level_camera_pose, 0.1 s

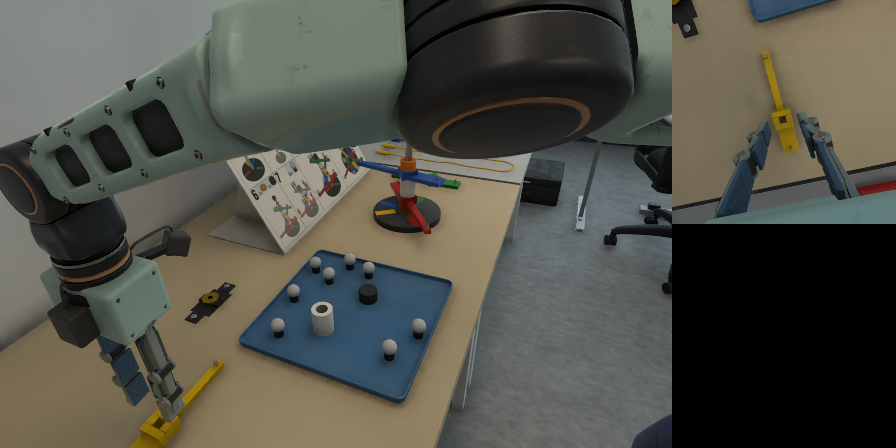R -236 422 343, 1 100 1, 90 -1 -43, 44. Base. Camera 491, -3 51 86, 100 5 0
R441605336501600501590499457044 B500500500

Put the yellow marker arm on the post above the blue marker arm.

R440608335500600501589500455044
